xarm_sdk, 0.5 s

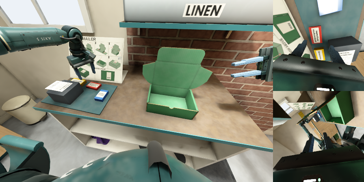R 477 -301 238, -4 95 -32, -35 -31 -88, 32. L 525 386 116, 5 8 -99, -88 48 -1, 76. Base. Head 10 42. Camera 111 14 406, 73 13 -67, 17 -99 0
right.set_servo_cartesian([476.9, -301.4, 238.3, -109.7, 20.2, -4.9])
right.set_gripper_position(249)
left.set_servo_cartesian([525.2, 385.8, 116.3, -179.6, 5.7, -118.5])
left.set_gripper_position(587)
base.move(0.0, 0.0, 0.0)
head.move(9.9, 42.0)

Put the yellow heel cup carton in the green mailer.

right.set_servo_cartesian([514.5, -290.3, 259.3, -128.5, 80.5, -39.2])
left.set_servo_cartesian([546.8, 505.7, 110.9, -180.1, 0.6, -95.9])
